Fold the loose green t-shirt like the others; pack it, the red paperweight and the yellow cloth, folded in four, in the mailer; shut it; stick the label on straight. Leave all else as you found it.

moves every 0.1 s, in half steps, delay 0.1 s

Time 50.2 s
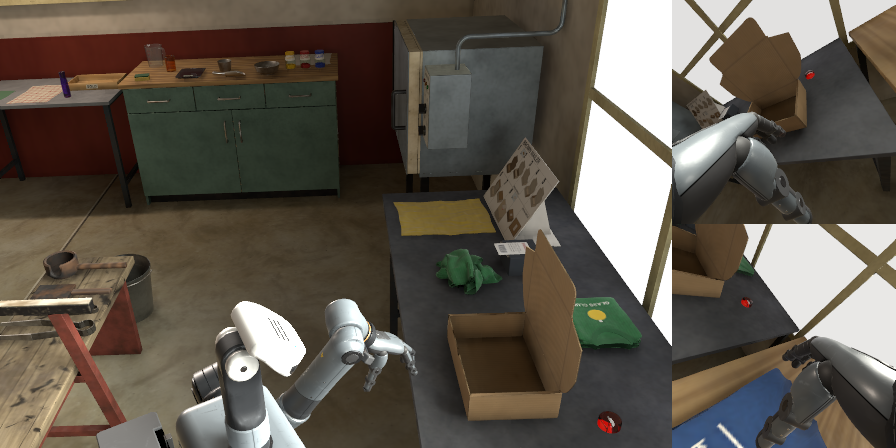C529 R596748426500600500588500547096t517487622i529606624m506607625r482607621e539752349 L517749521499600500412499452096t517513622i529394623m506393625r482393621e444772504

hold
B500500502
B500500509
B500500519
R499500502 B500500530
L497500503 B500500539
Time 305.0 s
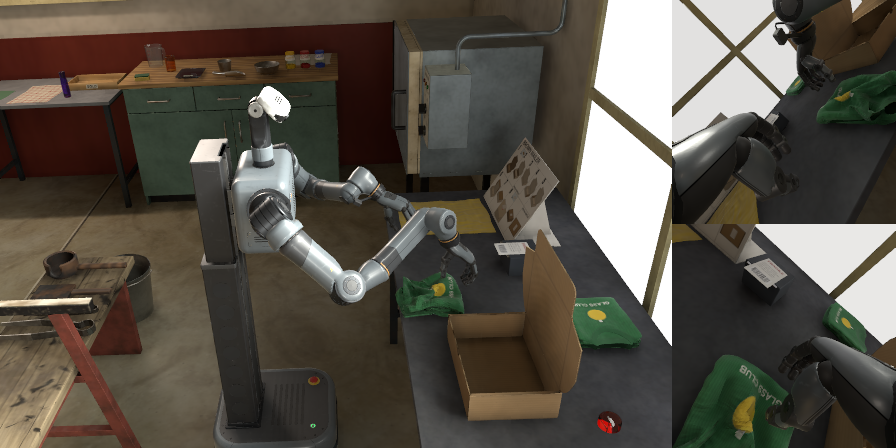C529 R582778664471596498595529504050t517513624i527580625m506580625r484580621e498750620 L545765725525597499410524537030t517476624i526430624m506430624r485430621e457756799

R513512501501500507500 L501500507
L499498502
hold
hold
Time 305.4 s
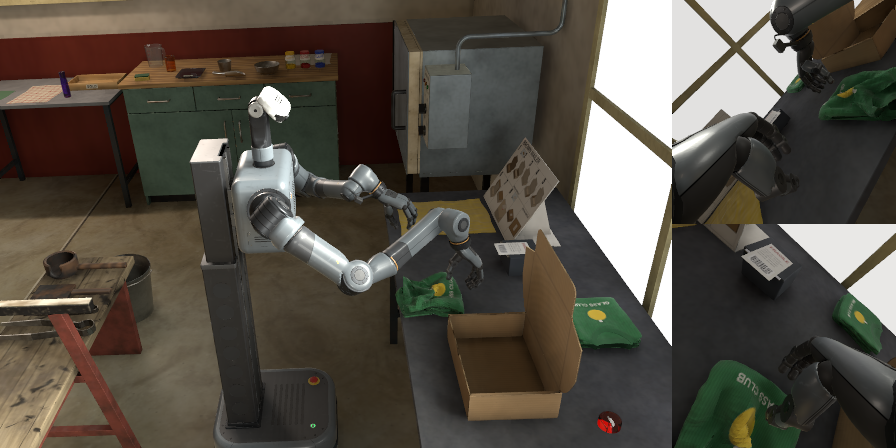C529 R584780665465594499594535504050t517513624i527580625m506580625r484580621e500748622 L545765727524597500410523537030t517476624i526430624m506430624r485430621e457756800

R500506500
R498514499
R498524499500502500500
R499528497
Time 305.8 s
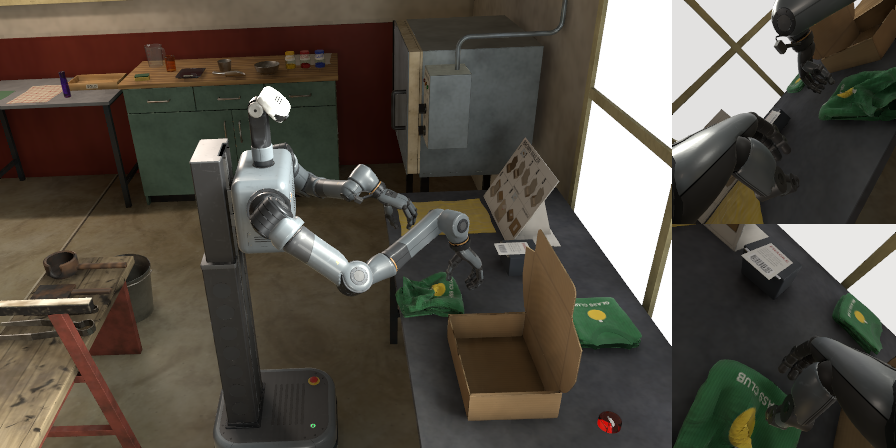C529 R584782665466594499594534504050t517513624i527580625m506580625r484580621e500749622 L545765727524597500410523537030t517476624i526430624m506430624r485430621e457756800

R497532497
R497532497498502499500
R498532499
R498530499500502500500
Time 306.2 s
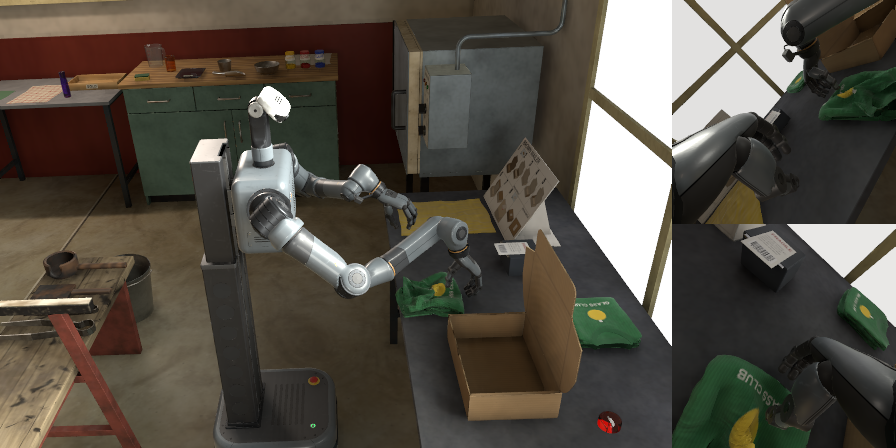C529 R584788664466594499594534503050t517513624i527580625m506580625r484580621e498751622 L545765727524597500410523537030t517476624i526430624m506430624r485430621e457756800

R498524499
R498516499
R498508499
hold
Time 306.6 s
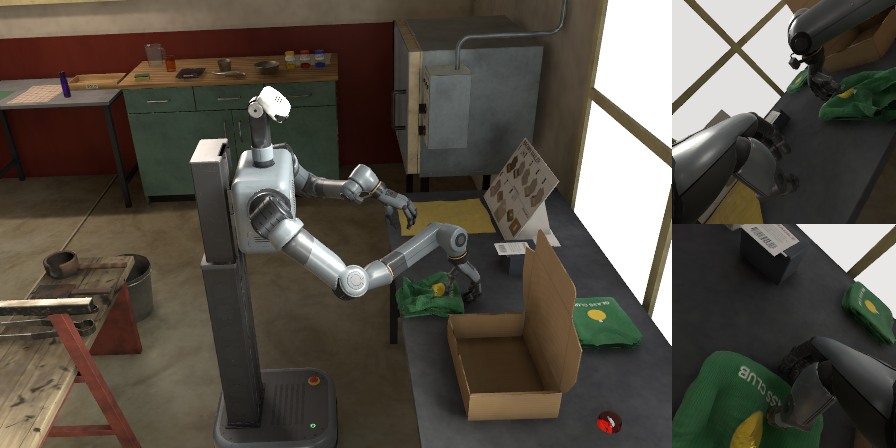C529 R583794664466594499594534502050t517513624i527580625m506580625r484580621e497753622 L545765727524597500410523537030t517476624i526430624m506430624r485430621e457756800

R500500500
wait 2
R500502500
hold
R498502499
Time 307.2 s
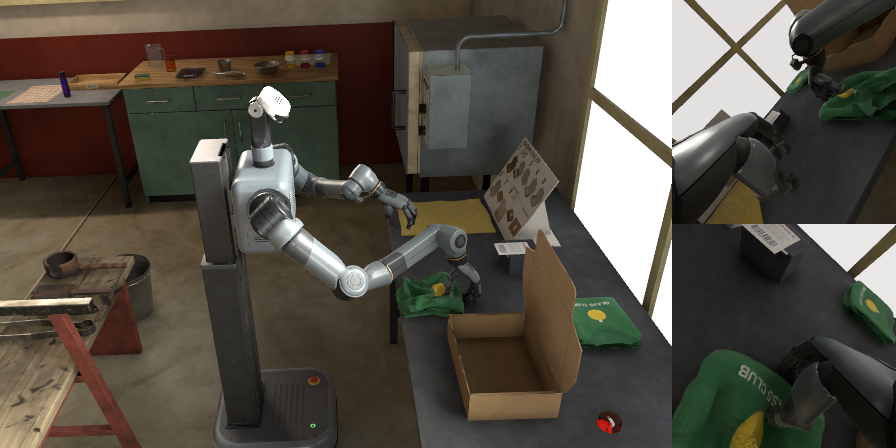C529 R583794664466594499594534502050t517513624i527580625m506580625r484580621e497753622 L545765727524597500410523537030t517476624i526430624m506430624r485430621e457756800

R498502499
hold
R500502500
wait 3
R497504501501500498500
R496504500500500496500
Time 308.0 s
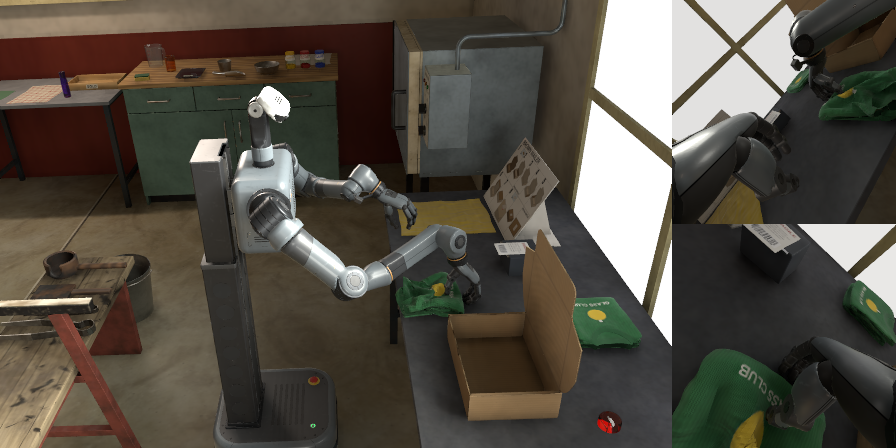C529 R583794664466594499594534502050t517513624i527579625m506580625r484580621e496753622 L545765727524597500410523537030t517476624i526430624m506430624r485430621e457756800

R496506500501500494500
R496506500500500491500i500501500
R496508498500500489500
R496506498500500489500
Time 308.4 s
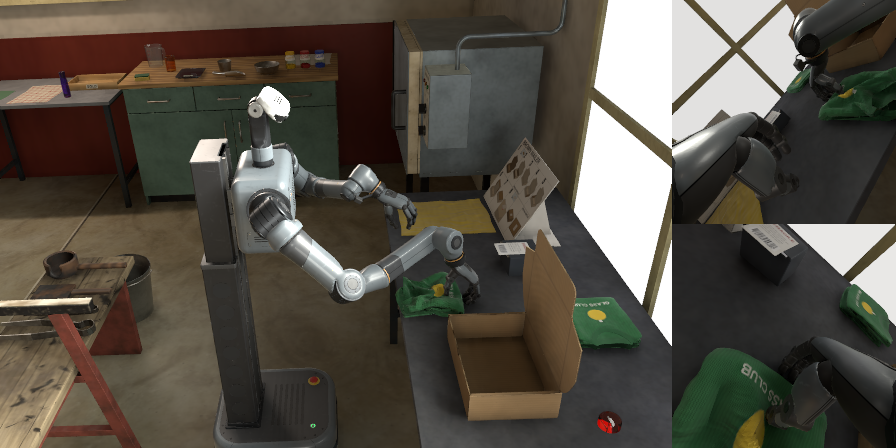C529 R583795664471596499596529502050t517513624i526579625m506580625r484580621e494755621 L545765727524597500410523537030t517476624i526430624m506430624r485430621e457756800

R496506498500500491500
R496506498499502493500i500502500
R498504499500502496500
R499504497
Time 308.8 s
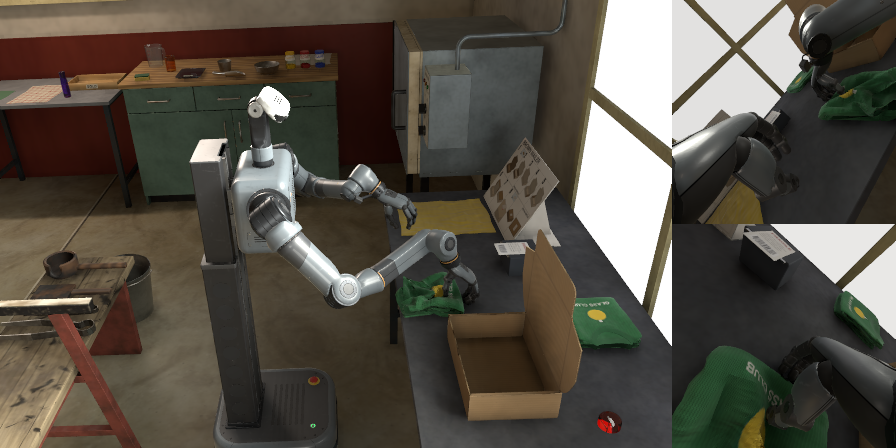C529 R583795664479598499598521502050t517513624i526579625m506580624r484580621e491757619 L545765727524597500410523537030t517476624i526430624m506430624r485430621e457756800

hold
hold
Rt500504500i500497500m500496500r500496500
Rt500505500i500495500m500495500r500495500
Rt500505500m500495500
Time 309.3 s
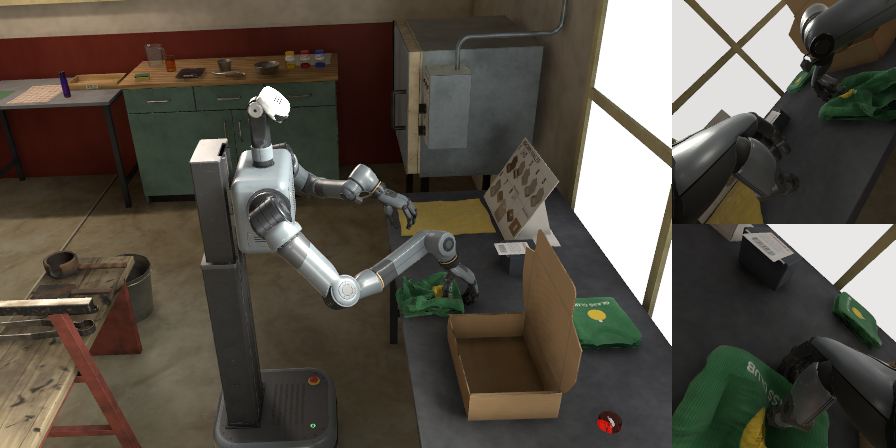C529 R582796664480598500598520502049t517514624i526579624m506579624r485579621e490758618 L545765727524597500410523537030t517476624i526430624m506430624r485430621e457756800

R498504499t500505500i500496500m500495500r500496500
R498504499t500504500i500496500m500495500r500496500
R500506500t500504500i500496500m500495500r500496500
Rt500504500i500496500m500495500r500496500
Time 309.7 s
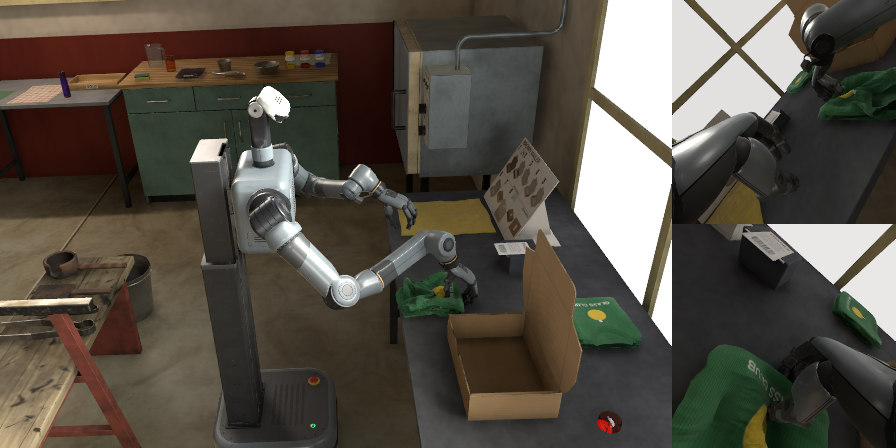C529 R582796664480598500598520502037t517520624i526574624m506572624r485573621e490758618 L545765727524597500410523537030t517476624i526430624m506430624r485430621e457756800

R498506499t500504500i500496500m500495500r500496500
Rt500505500i500496500m500495500r500496500
R498506499t500505500i500496500m500495500r500496500
R498508499t500505500i500497500m500495500r500496500
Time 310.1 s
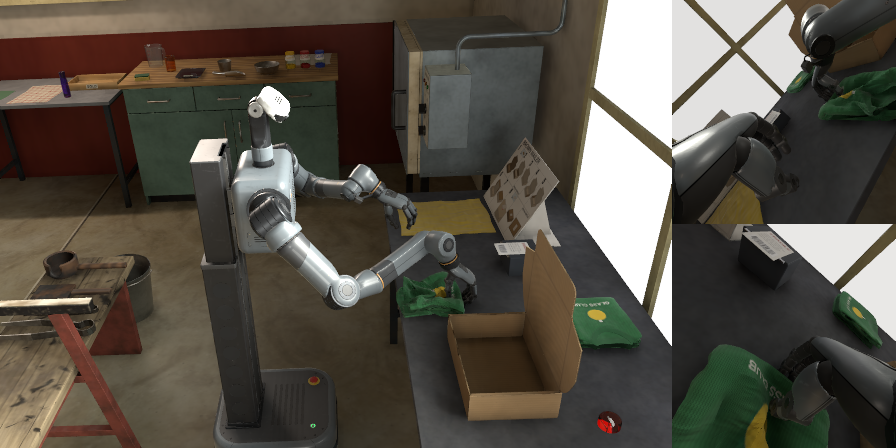C529 R583796664480598500598520502027t517524624i526569624m506566624r486568621e490758618 L545765727524597500410523537030t517476624i526430624m506430624r485430621e457756800

R498508499499498502500t500505500i500497501m500495500r500496500
Rt500505500i500497501m500495500r500496500
Rt500506500i500496500m500495500r500496500
Rt500506500i499494500m500495500r500496500
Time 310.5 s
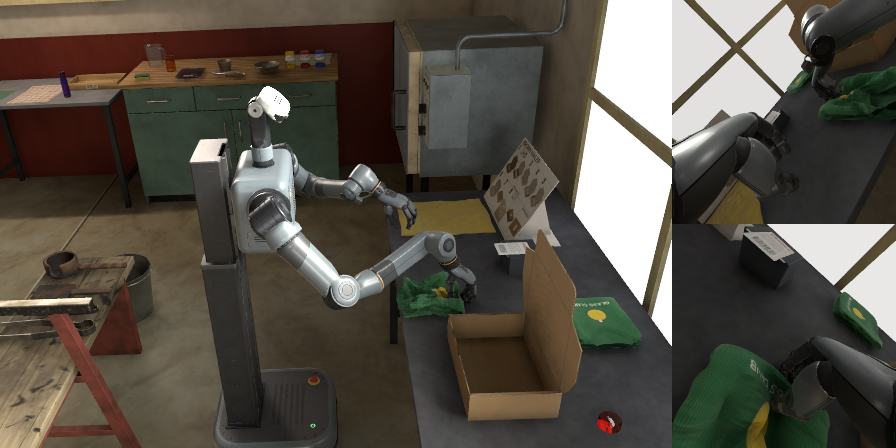C529 R583796664480598500598520502016t517530624i525565625m506559625r486562621e490758618 L545765727524597500410523537030t517476624i526430624m506430624r485430621e457756800

Rt500506500i499495500m500495500r500496500
Rt500506500i500495500m500495500r500496500
Rt500507500i499495500m500494500r500496500
Rt500508499i500495500m500494499r500496500
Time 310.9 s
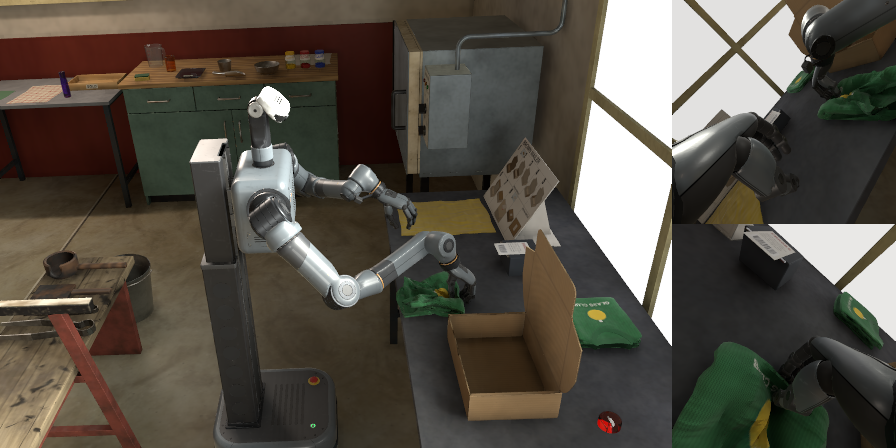C529 R583796664480598500598520502006t517535624i525560625m506554625r486558621e490758618 L545765727524597500410523537030t517476624i526430624m506430624r485430621e457756800

R498506499i499495500m500493499r500495500
Rt501504499i499494500m500496499r500495500
R498508499i499493499m500497498r500495500
R498508499i499492498r500495500
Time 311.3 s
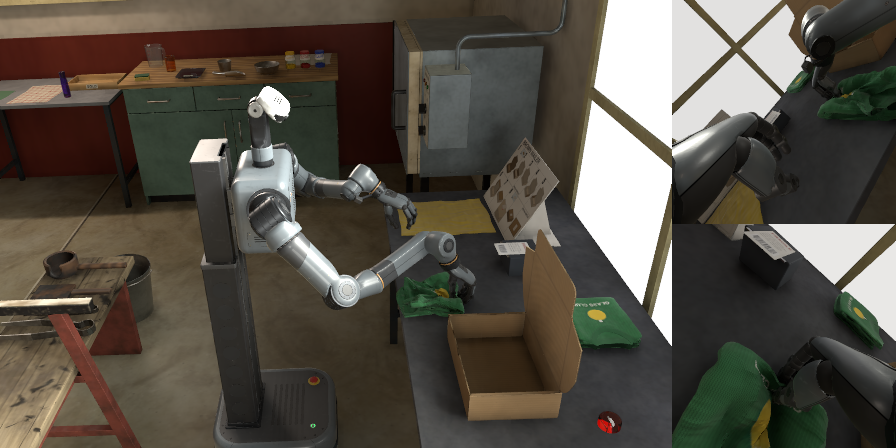C529 R583796664480598499598520502002t516535625i524555626m506552626r487553621e490758618 L545765727524597500410523537030t517476624i526430624m506430624r485430621e457756800

Rt502517495i499493497m500494497
Rt503530489i499487494m500490496
Rt505540481i498481490m500487493
Rt506540481m500486493
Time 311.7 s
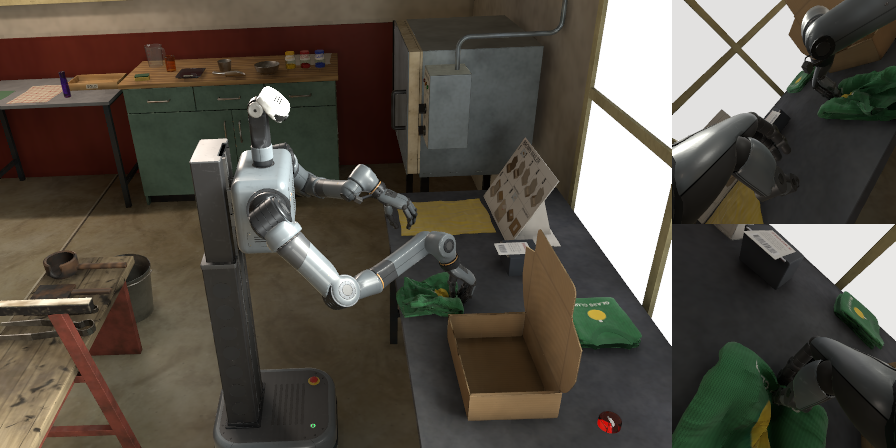C529 R583797664480598499598520502000t516536625i524553625m506552626r487548621e490758618 L545765727524597500410523537030t517476624i526430624m506430624r485430621e457756800

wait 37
R498498499
R496490498501500498500
R496478498501502494500
R494468499500502491500
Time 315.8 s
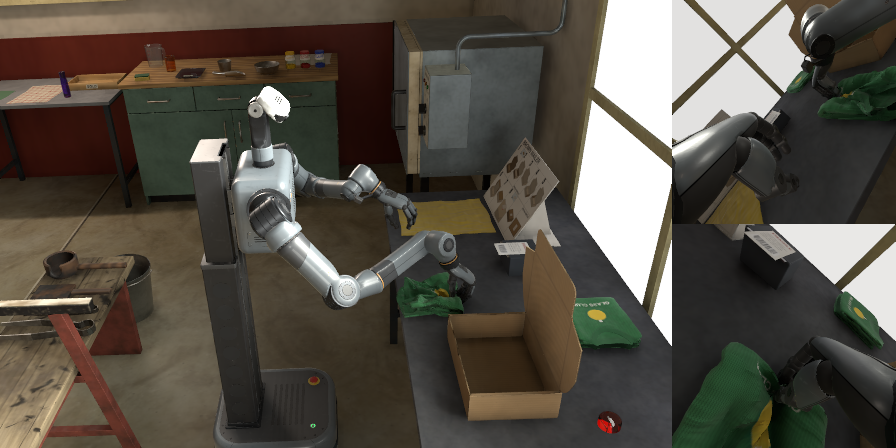C529 R582796664480598499598520503000t515537625i524552625m506552626r487548621e490758618 L545765727524597500410523537030t517476624i526430624m506430624r485430621e457756800

R491464500500500491500
R490464498501500494500
R490466498501500494500
R489466500499500493500
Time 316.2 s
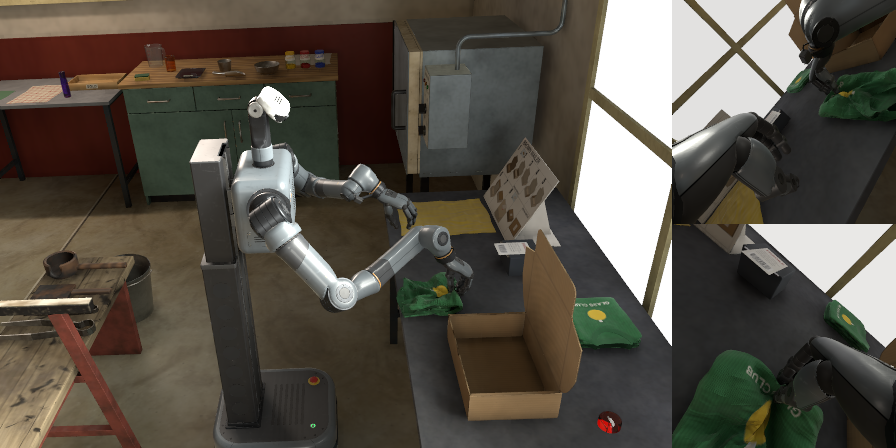C529 R581789664486599500599514502000t515537625i524552625m506552626r487548621e488759616 L545765727524597500410523537030t517476624i526430624m506430624r485430621e457756800

R487466501500500491500
R487466501501500492500
R486468498501500494500
R487466499499500493500
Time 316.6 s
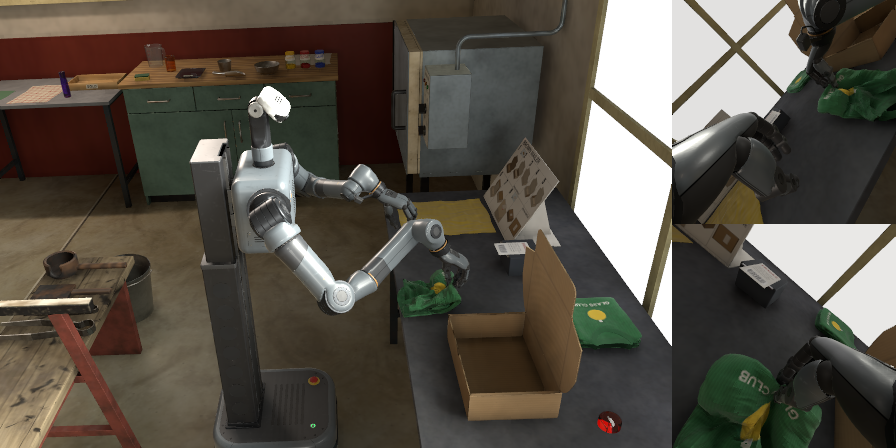C529 R578781664492600500600508502000t515537625i524552625m506552626r487548621e486759613 L545765727524597500410523537030t517476624i526430624m506430624r485430621e457756800

R487468501499500493500
R487468501501500494500
R489474500500500496500
R492482499500500496500
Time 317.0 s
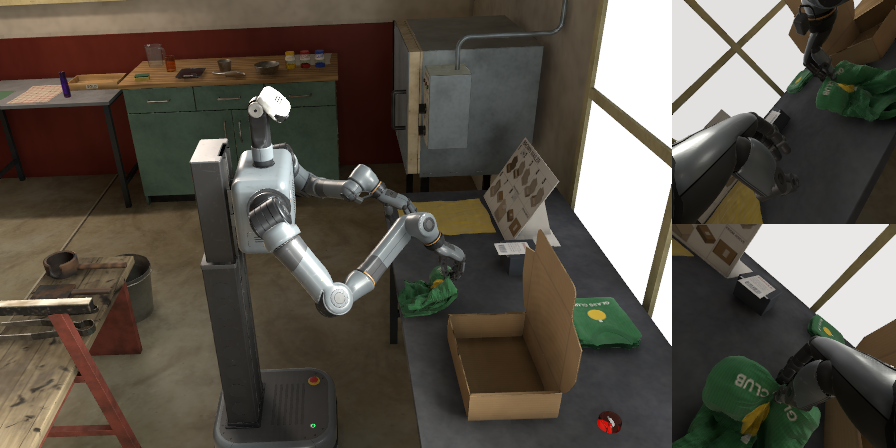C529 R576775664497600500600503502000t515537625i524552625m506552626r487548621e485760612 L545765727524597500410523537030t517476624i526430624m506430624r485430621e457756800

R496490500
hold
hold
hold
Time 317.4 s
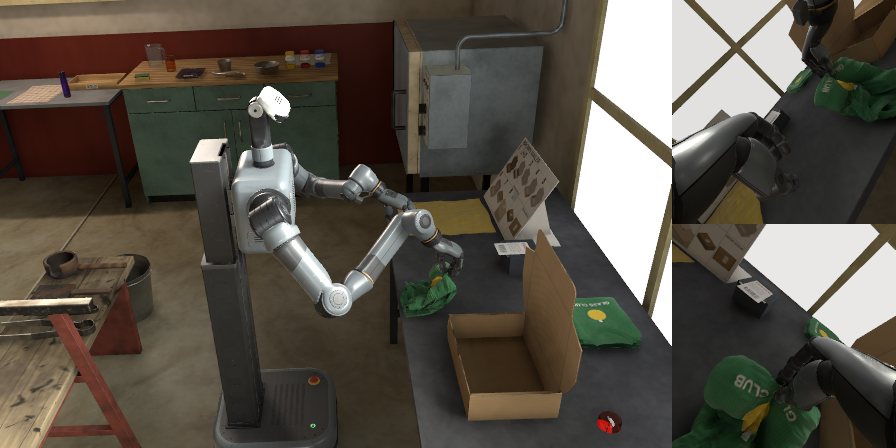C529 R575772664499600500600501502000t515537625i524552625m506552627r487548621e484760611 L545765727524597500410523537030t517476624i526430624m506430624r485430621e457756800

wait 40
R496492500501500498500
R489484500500500496500
R483474499500500496500
R478466499499498493500
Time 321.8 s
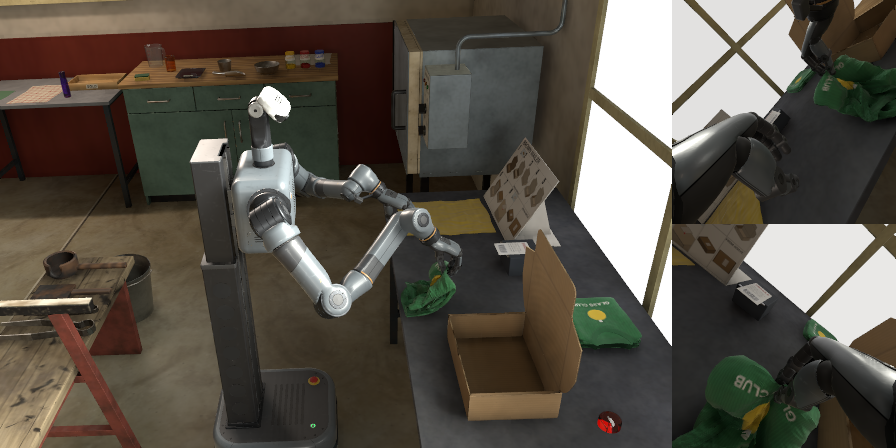C529 R573769664501600500600499502000t515538625i524552625m506552627r487548621e483760610 L545765727524597500410523537030t517476624i526430624m506430624r485430621e457756800

R478464499500498491500
R477466498500498491500
R477466498501500494500
R478464501501500494500
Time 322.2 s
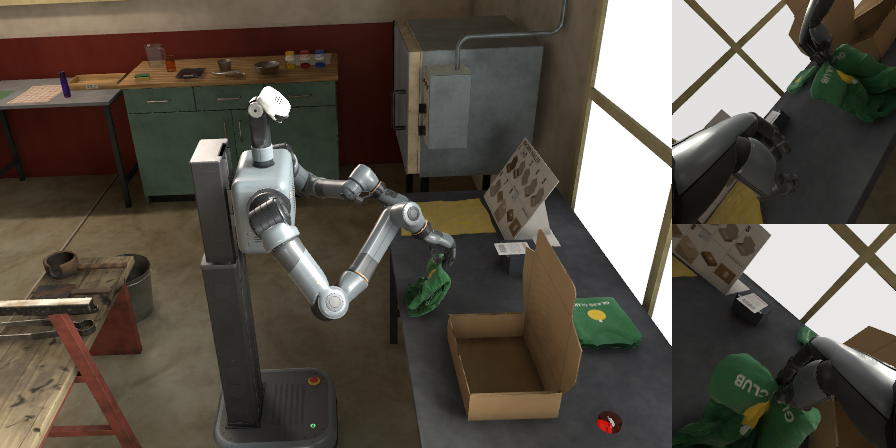C529 R568762663508600500600492503000t515538625i524552625m506552627r487548621e481760608 L545765727524597500410523537030t517476624i526430624m506430624r485430621e457756800

R478464501500498491500e497496488
R478464499500498491500
R477464498501498494500
R478464499500498496500
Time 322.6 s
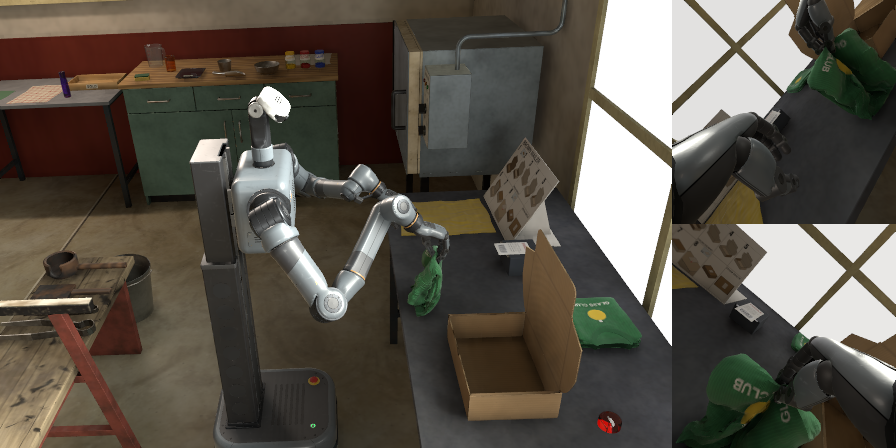C529 R564755663513599501599487504000t515538625i524552625m506552627r487548621e481760607 L545765727524597500410523537030t517476624i526430624m506430624r485430621e457756800

R478464499500498496500
R478464499501498494500
R478464499501496494500
R481466498500496496500
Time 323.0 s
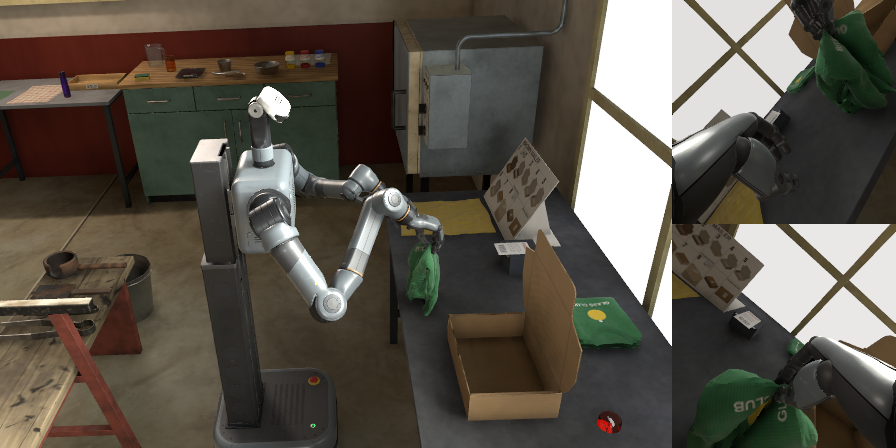C529 R560747663518598501598482506000t515538625i524552625m506552627r487548621e481760606 L545765727524597500410523537030t517476624i526430624m506430624r485430621e457756800

R486472498500498496500
R489480500
R493488501
hold
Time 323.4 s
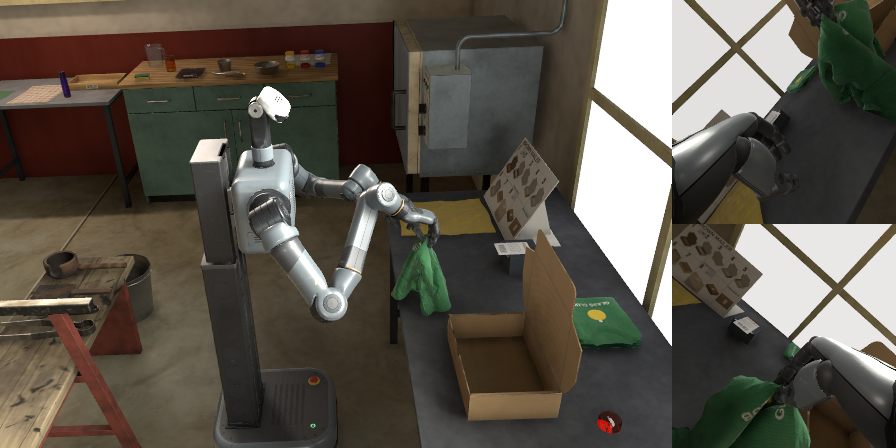C529 R557742663520598501598480507000t515538625i524552625m506552627r487548621e481759605 L545765727524597500410523537030t517476624i526430624m506430624r485430621e457756800

hold
hold
hold
hold
